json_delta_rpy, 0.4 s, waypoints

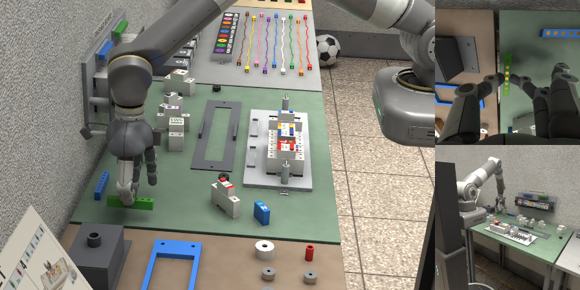R 692 273 59, 0 9 -100, -1 -100 -9, 7, tips 0 -18 174, 30 102 174, 0 13 176, -30 95 176. Camera 417 1530 837, 7 -89 -45, -100 -9 4

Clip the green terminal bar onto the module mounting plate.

{"arm": {"position": {"x": -11.5, "y": -22.8, "z": 30.7}, "rotation": {"roll": 0.0, "pitch": 0.0, "yaw": 2.0}, "grip": 0.00, "thumb": {"thumb_x": 0.0, "thumb_y": 27.4, "thumb_z": -13.7}, "index": {"index_x": 0.0, "index_y": 6.4, "index_z": -4.8}, "middle": {"middle_x": 0.0, "middle_y": -40.2, "middle_z": -25.0}, "ring": {"ring_x": 0.0, "ring_y": -0.5, "ring_z": 0.0}}}
